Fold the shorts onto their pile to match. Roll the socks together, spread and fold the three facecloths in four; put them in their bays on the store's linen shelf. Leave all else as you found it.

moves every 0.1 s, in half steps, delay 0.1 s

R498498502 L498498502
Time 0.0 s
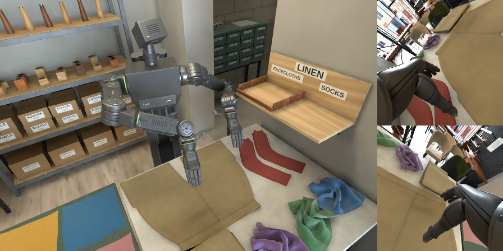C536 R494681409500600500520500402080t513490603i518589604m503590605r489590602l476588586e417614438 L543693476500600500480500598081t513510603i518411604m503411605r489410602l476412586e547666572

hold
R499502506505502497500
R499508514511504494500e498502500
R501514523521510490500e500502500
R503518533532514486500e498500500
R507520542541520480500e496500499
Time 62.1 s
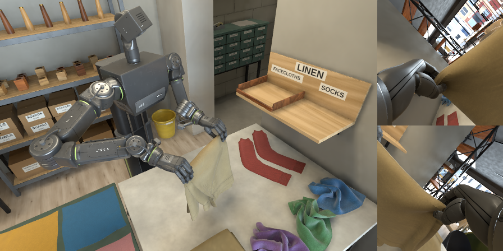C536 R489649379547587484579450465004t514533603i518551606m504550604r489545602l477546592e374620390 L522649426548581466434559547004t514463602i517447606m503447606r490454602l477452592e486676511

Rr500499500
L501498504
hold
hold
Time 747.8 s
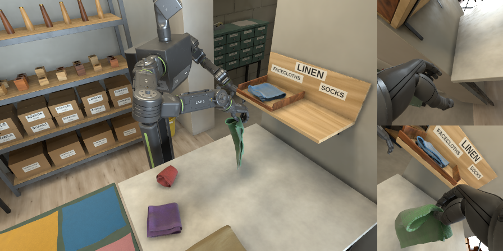C536 R548649459515599507591483538003t513533603i518549605m503550604r490546602l477547591e459592408 L567688563512599494411514543060t513497604i518424605m503425605r489424602l477423591e508634643

hold
hold
hold
hold
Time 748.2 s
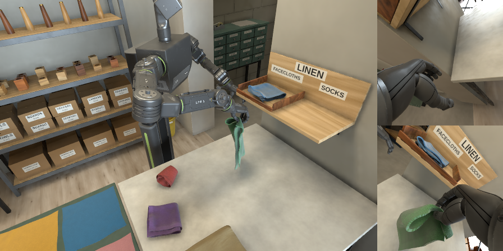C536 R548649459515599507591483538003t513533603i518549605m503550604r490546602l477547591e459592408 L567688563512599494411514543060t513497604i518424605m503425605r489424602l477423591e508634643

hold
hold
hold
hold
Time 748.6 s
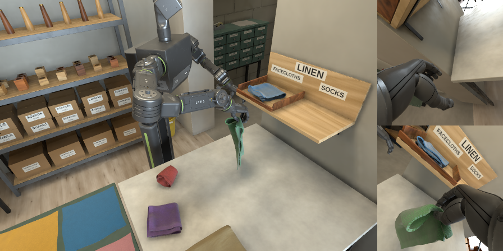C536 R548649459515599507591483538003t513533603i518549605m503550604r490546602l477547591e459592408 L567688563512599494411514543060t513497604i518424605m503425605r489424602l477423591e508634643

hold
hold
hold
hold
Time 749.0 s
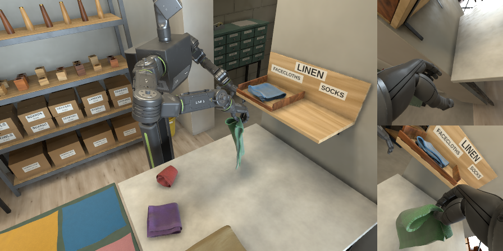C536 R548649459515599507591483538003t513533603i518549605m503550604r490546602l477547591e459592408 L567688563512599494411514543060t513497604i518424605m503425605r489424602l477423591e508634643

hold
hold
hold
hold
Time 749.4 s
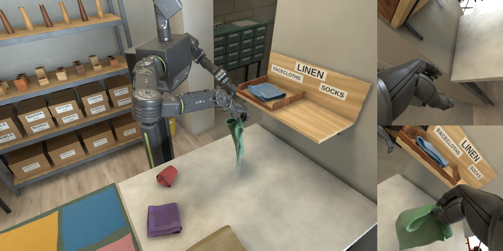C536 R548649459515599507591483538003t513533603i518549605m503550604r490546602l477547591e459592408 L567688563512599494411514543060t513497604i518424605m503425605r489424602l477423591e508634643

hold
hold
hold
hold
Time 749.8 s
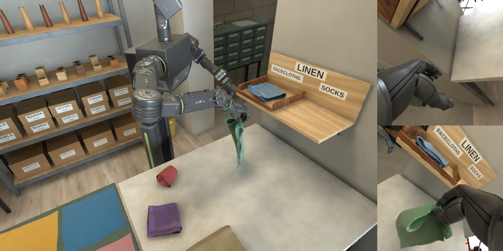C536 R548649459515599507591483538003t513533603i518549605m503550604r490546602l477547591e459592408 L567688563512599494411514543060t513497604i518424605m503425605r489424602l477423591e508634643

hold
hold
hold
hold
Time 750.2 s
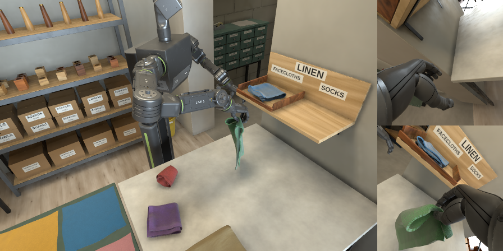C536 R548649459515599507591483538003t513533603i518549605m503550604r490546602l477547591e459592408 L567688563512599494411514543060t513497604i518424605m503425605r489424602l477423591e508634643

hold
hold
hold
hold
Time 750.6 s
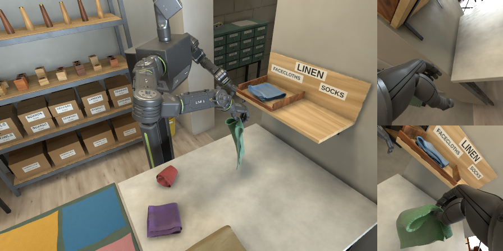C536 R548649459515599507591483538003t513533603i518549605m503550604r490546602l477547591e459592408 L567688563512599494411514543060t513497604i518424605m503425605r489424602l477423591e508634643

hold
hold
hold
hold
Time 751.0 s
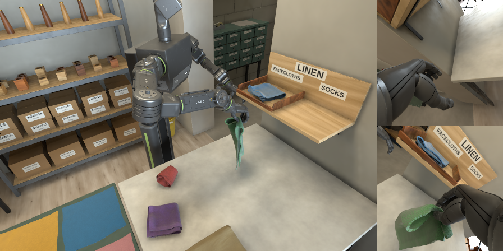C536 R548649459515599507591483538003t513533603i518549605m503550604r490546602l477547591e459592408 L567688563512599494411514543060t513497604i518424605m503425605r489424602l477423591e508634643

hold
hold
hold
hold
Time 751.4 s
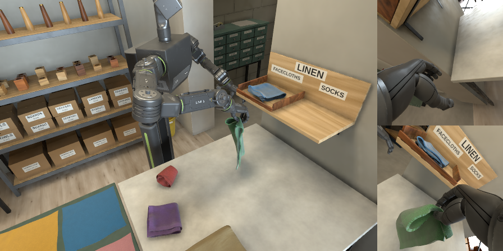C536 R548649459515599507591483538003t513533603i518549605m503550604r490546602l477547591e459592408 L567688563512599494411514543060t513497604i518424605m503425605r489424602l477423591e508634643

hold
R478500499
R456500496497502503500
R429500495496502507500
R416500492496502509500
R412502491495502511500
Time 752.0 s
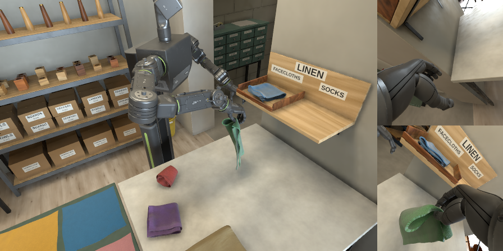C536 R543649458514599506592485537003t513533603i518549605m503550604r490546602l477547591e454593407 L567688563512599494411514543060t513497604i518424605m503425605r489424602l477423591e508634643

R418504492495504511500
R428506494495504511500
R436508494495504511500t500506498
R446508494495502511500
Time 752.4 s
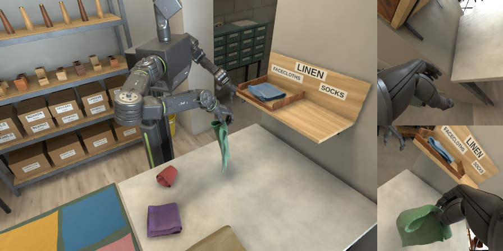C536 R528650456508600503593492535003t513533603i518549605m503550604r490546602l477547591e440594407 L567688563512599494411514543060t513497604i518424605m503425605r489424602l477423591e508634643

R454510496497502512500
R462510496497502512500
R470512497495504511500
R478512497495504513500
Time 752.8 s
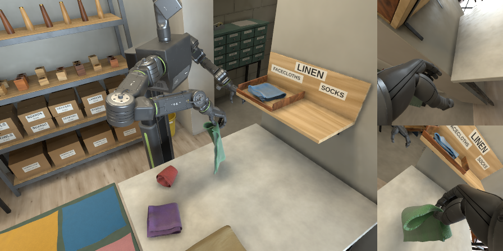C536 R521652455502600501594498534003t513533603i518549605m503550604r490546602l477547591e436594408 L567688563512599494411514543060t513497604i518424605m503425605r489424602l477423591e508634643

R484512499495504511500
R492514500495504511500
R500516500495502511500
R513522497496502509500
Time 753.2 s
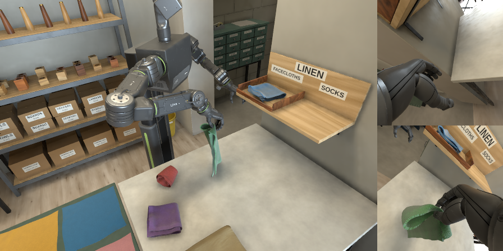C536 R518654455496600499595504532003t513533603i518549605m503549604r490546602l477547591e436594408 L567688563512599494411514543060t513497604i518424605m503425605r489424602l477423591e508634643

R528528494496502509500
R539530492496504507500
R545530489498504508500e566496496
R548526488499504506500e562496497
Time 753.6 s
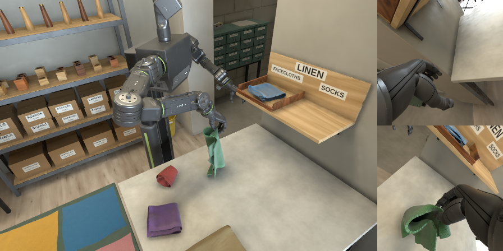C536 R522658454491600497595510531002t513534603i518548605m503549604r490545602l477547591e444595407 L567688563512599494411514543060t513497604i518424605m503425605r489424602l477423591e508634643

R548524488499504504500i499496499e557498500
R547520490497506503500e555500502
R547518490r500499500e551502503
R545518489498506502500e550502505
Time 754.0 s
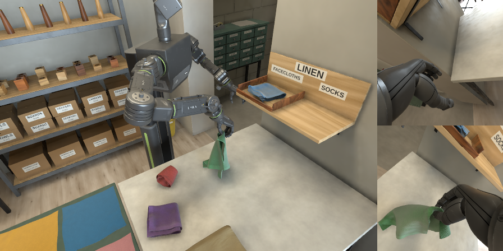C536 R531663452487599496595514528002t512534603i517548605m503549604r490545602l477547591e455594407 L567688563512599494411514543060t513497604i518424605m503425605r489424602l477423591e508634643

R545520489500506502500e548502506
R543522489500508502500
R541526489500508502500
R541528489500510500500
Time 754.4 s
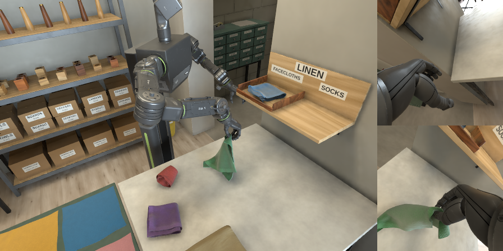C536 R537666450485599496596515525002t512534603i517548605m503549604r490545602l477547591e461595408 L567688563512599494411514543060t513497604i518424605m503425605r489424602l477423591e508634643

R539530490498510500500
R539530490498512500500
R535532491498512500500
R530528492500510498500
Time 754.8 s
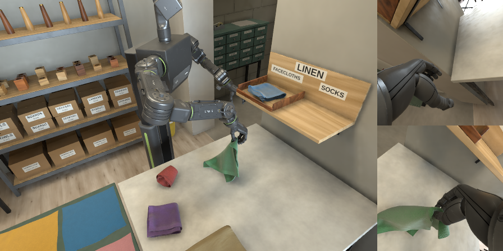C536 R544671448484599497597516520002t512533603i517548605m503549604r490545602l477547591e468597409 L567688563512599494411514543060t513497604i518424605m503425605r489424602l477423591e508634643

R522522495500508498500
R513512495
hold
R500502500
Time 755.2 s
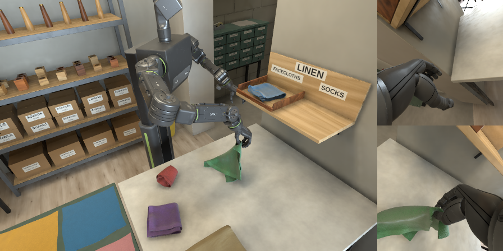C536 R549675447485599498598515515002t512533603i517548605m503549604r490545602l477547591e472599411 L567688563512599494411514543060t513497604i518424605m503425605r489424602l477423591e508634643

hold
hold
hold
hold
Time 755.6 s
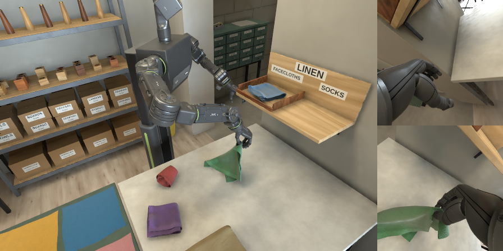C536 R549675447485599498598515515002t512533603i517548605m503549604r490545602l477547591e472599411 L567688563512599494411514543060t513497604i518424605m503425605r489424602l477423591e508634643

hold
R504506499
R512512501500502500500
R522524501500504500500
R529530500
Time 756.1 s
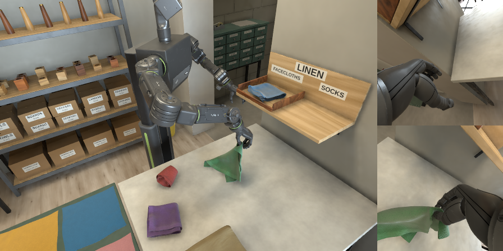C536 R550677447485599498598515514002t512533603i517548605m503549604r490545602l477547591e474600411 L567688563512599494411514543060t513497604i518424605m503425605r489424602l477423591e508634643

R533536501500506500500
R533538499
R533538499500506500500
R531538499500506500500e538520521
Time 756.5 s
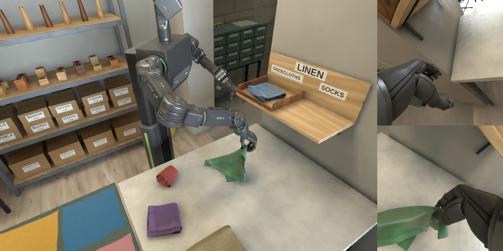C536 R556683447484599498598516511002t512533603i517548605m503549604r490545602l477547591e479604414 L567688563512599494411514543060t513497604i518424605m503425605r489424602l477423591e508634643

R529538498e537518520
R529540498500506498500
R529540498498506498500
R529540498498508498500
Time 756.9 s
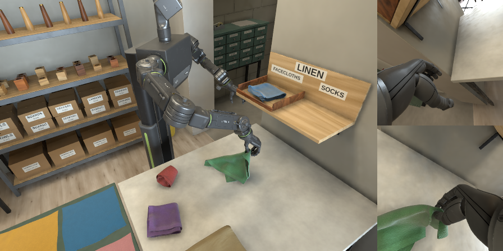C536 R561690447484599499598516508002t512533603i517548605m503549604r490545602l477547591e485607417 L567688563512599494411514543060t513497604i518424605m503425605r489424602l477423591e508634643

R527540498
R527540498500508498500
R528542496500508498500
R528542496500508498500
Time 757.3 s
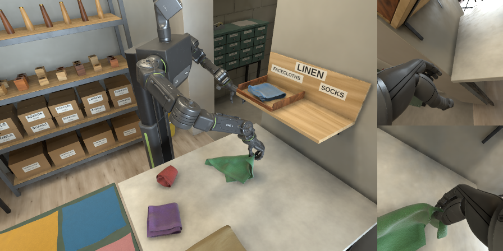C536 R566696446485599500599515504002t512534603i517548605m503549604r490545602l477547591e489612421 L567688563512599494411514543060t513497604i518424605m503425605r489424602l477423591e508634643

R526544495498508498500
R526542495498508498500
R526544495498508498500
R524544495500506498500
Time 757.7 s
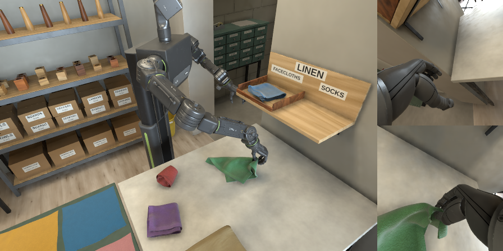C536 R570703446485599500599515500002t512534603i517548605m503549604r490545602l477547591e492616424 L567688563512599494411514543060t513497604i518424605m503425605r489424602l477423591e508634643

R524544495500506498500
R522544495501508496500
R522544495499508496500e525530536
R519546496499508496500
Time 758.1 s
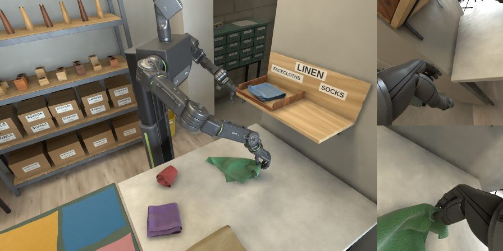C536 R574710445486599501599514497002t512534603i517548605m503549604r490545602l477547591e496621429 L567688563512599494411514543060t513497604i518424605m503425605r489424602l477423591e508634643

R520546494499508496500
R517544496499508496500
R515538497499506496500
R509528498499504496500
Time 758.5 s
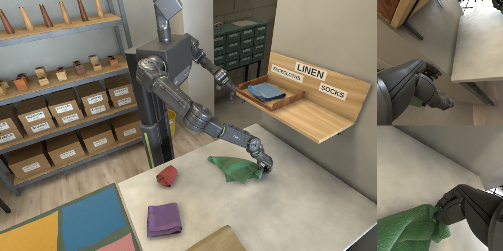C536 R578718444488599501599512492002t511534603i517548605m503549604r490545602l477547591e500628437 L567688563512599494411514543060t513497604i518424605m503425605r489424602l477423591e508634643

R505516497
R500508498
hold
hold
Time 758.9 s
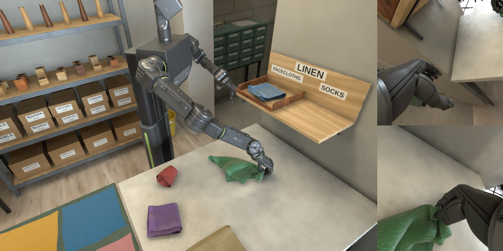C536 R579721444490599501599511491002t511534603i517548605m503549604r490545602l477547591e501630439 L567688563512599494411514543060t513497604i518424605m503425605r489424602l477423591e508634643

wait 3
R500496500
R500496500500502500500t502502499i500499499m501500500r500502500l500502501
R502496500t501497501i500502500m500502501r500506500l500505501
R502496500t501487502i500510501m500509501r500510500l500510500
R502496500t501492502i500505501m500504501r500507500l500506500
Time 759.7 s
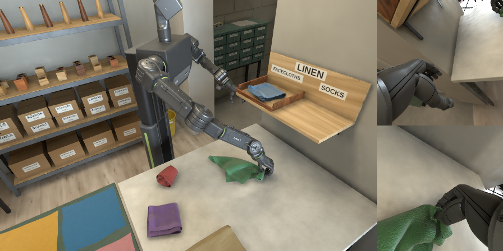C536 R580720444490599501599510490006t512532603i517550605m503551605r490548602l476550592e501630440 L567688563512599494411514543060t513497604i518424605m503425605r489424602l477423591e508634643

R500496500t500489501i500508500m500507500r500509500l500509500
R500496500t500493500i500506500m500505500r500508500l500508500
Rm500505500
hold
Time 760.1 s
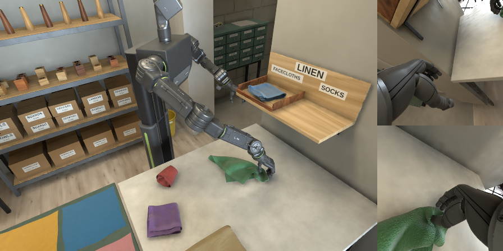C536 R580720444490599501599511490025t512521605i517558605m503558605r490558602l476560592e501630440 L567688563512599494411514543060t513497604i518424605m503425605r489424602l477423591e508634643

hold
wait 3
R502484498500496498500t500498500i500501500m500502500r500502500l501502500
R507468497498492498500i500502500
R511452496499486496500t500496500i500504500m500504500r500504500l500504500
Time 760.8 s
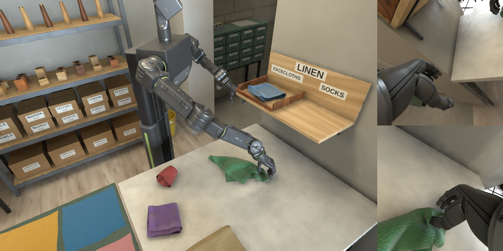C536 R581719444490599501599510491031t512518604i517561605m503562605r490562602l477564592e501629439 L567688563512599494411514543060t513497604i518424605m503425605r489424602l477423591e508634643

R511444496499482494500t500498500i500502500m500502500r500502500l500501500
R506444493502476492500t500496500i500503500m500503500r500503500l500503500
R498448491502472490500t500498500
R482456488502466490500t500498500
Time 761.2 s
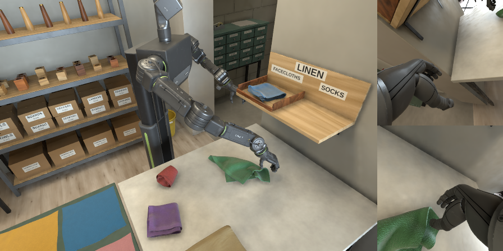C536 R583711443493600500600507501038t512514604i517565606m503565605r490565602l477567592e499624434 L567688563512599494411514543060t513497604i518424605m503425605r489424602l477423591e508634643

R470460485502462490500i500501500r500501500
R461464483504460491500t500499500
R451468481505460489500
R445472482505460489500
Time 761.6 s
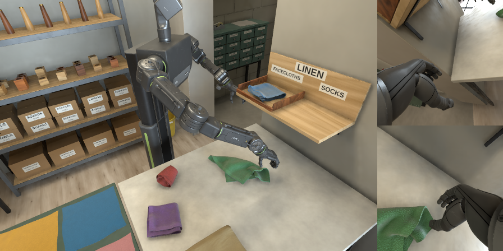C536 R580705441498600500598502519040t512513604i518566605m503566605r490566602l477568592e494623429 L567688563512599494411514543060t513497604i518424605m503425605r489424602l477423591e508634643

R441476481505458489500t500499500i500501500m500501500r500501500l500501500
R441482481503458488500
R441488481502458490500
R440496483504458491500
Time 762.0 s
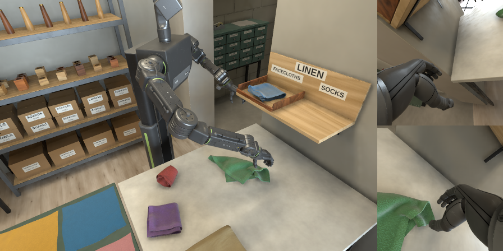C536 R570701438504600502590495543041t512512604i518567605m503567605r490567602l477569592e481625421 L567688563512599494411514543060t513497604i518424605m503425605r489424602l477423591e508634643

R442502483506458493500e459520491
R442510485505458495500
R442516485505458495500
R438524484505458495500
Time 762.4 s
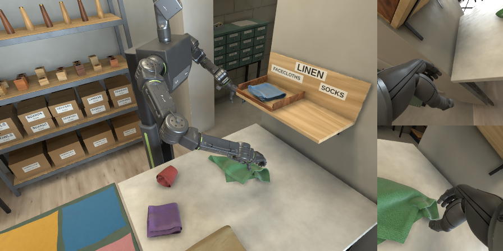C536 R561702435507600506578491562042t512512604i518567605m503567605r490567602l477569592e475628420 L567688563512599494411514543060t513497604i518424605m503425605r489424602l477423591e508634643

R438526484506458493500
R445526488505464495500
R457522491503472495500
R474514496
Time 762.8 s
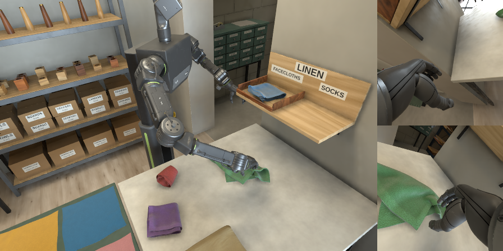C536 R553705433508599510564487576042t512512604i518567605m503567605r490567602l477569592e472631420 L567688563512599494411514543060t513497604i518424605m503425605r489424602l477423591e508634643

R486508499
hold
hold
hold
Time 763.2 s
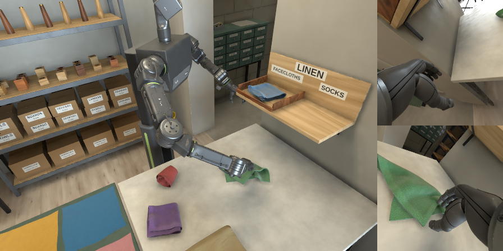C536 R550708432509599512558485580042t512512604i518567605m503567605r490567602l477569592e471633421 L567688563512599494411514543060t513497604i518424605m503425605r489424602l477423591e508634643

R500504500t501500500i500499500m500499500r500499500l500499500
R502510500498500500500t501501500r500498500l500498500
R502520500t501506500i500497500m500498500
R504526501t500502500i500498500m500498500r500498500
R504528501498502500500t500504500i500497500l500499500
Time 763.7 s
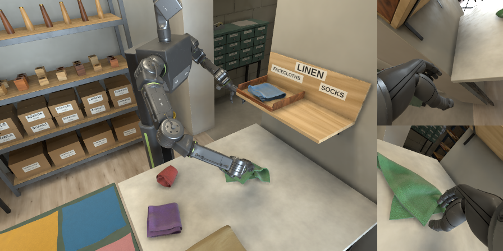C536 R550710432509599511558486580037t513515605i518565605m503565605r490566602l477567592e473634422 L567688563512599494411514543060t513497604i518424605m503425605r489424602l477423591e508634643

R504530501497502497500t499500500i500499500r500498500l500498500
R500530500i500499500m500499500
R500532500497502497500t500499500
R500530500
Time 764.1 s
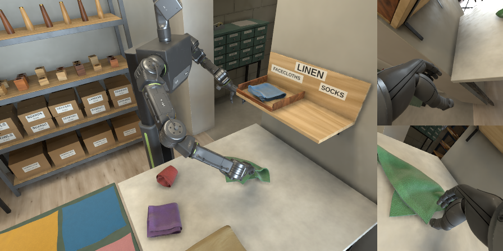C536 R551715432510599510558486580035t512516605i517563606m503564605r490564602l477565592e474637425 L567688563512599494411514543060t513497604i518424605m503425605r489424602l477423591e508634643

R500530500
R498532502
R498530502
R498526502
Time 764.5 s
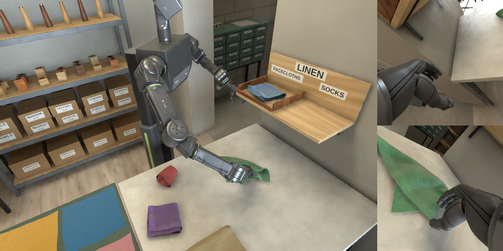C536 R551719432510599509559486580035t513515605i517563605m503563605r490564602l477565592e476639427 L567688563512599494411514543060t513497604i518424605m503425605r489424602l477423591e508634643

R498518500
R498512502
hold
hold
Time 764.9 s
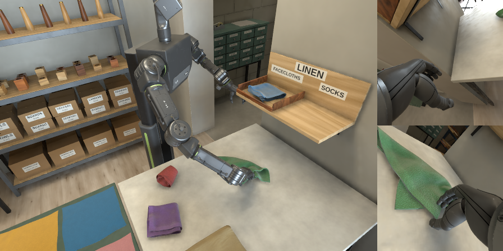C536 R551723432511599509559486580035t513515604i517563605m503563605r490564602l477565592e478641430 L567688563512599494411514543060t513497604i518424605m503425605r489424602l477423591e508634643

hold
Rt500502500i500498500m500497500r500498500l500498500
R498502502502500498500t500505500i500497500m500498500r500494500l500494500
Rt501509499i500495499m500498499r500494500l500494500
R497502503505500497500t501512498i500493499m500497499r500495500l500495500
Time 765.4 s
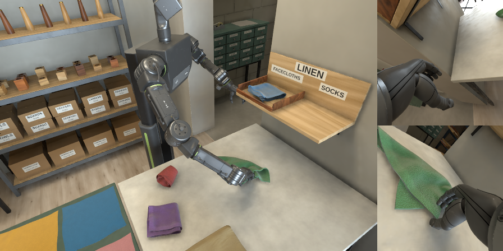C536 R551723432511599509559486580031t512517605i517562606m503562605r490560602l477561592e478641430 L567688563512599494411514543060t513497604i518424605m503425605r489424602l477423591e508634643

R499502504t501511497i500493498m500496499r500496500l500497500
R499502504505500497500t500508498i500494499m500496500l500497500
R500502502505500497500t500505499i500495499m500497500r500497500l500497500
R498502502505500495500i500496500m500498500l500497500
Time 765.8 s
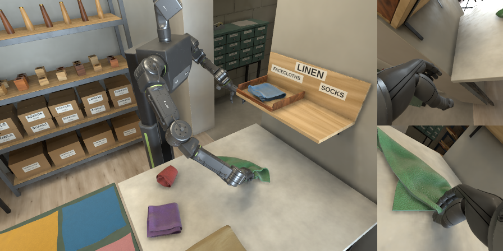C536 R551723433512599512559483579014t513530602i517556604m503557604r490555602l477557592e479642431 L567688563512599494411514543060t513497604i518424605m503425605r489424602l477423591e508634643

Rt500503500i500496500m500498500r500498500
R498502502503500497500i500495500m500498500r500497500l500498500
R497502503503500497500t500503499i500495499m500497500l500498500
R499502504505500497500t500504499i500494499m500497500r500497500l500497500
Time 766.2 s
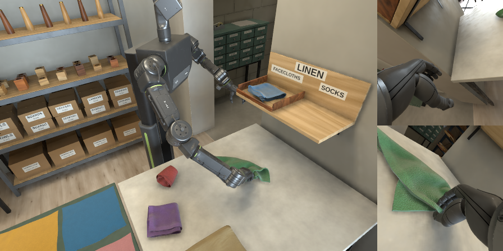C536 R552723433515598514558480579009t513532602i517553605m503554604r490551602l477554592e479643432 L567688563512599494411514543060t513497604i518424605m503425605r489424602l477423591e508634643

R497502503505500497500
R497502503505500497500m500498500r500498500l500498500
R497504503503500497500t500505499i500495499m500498500l500498500
Rr500498500
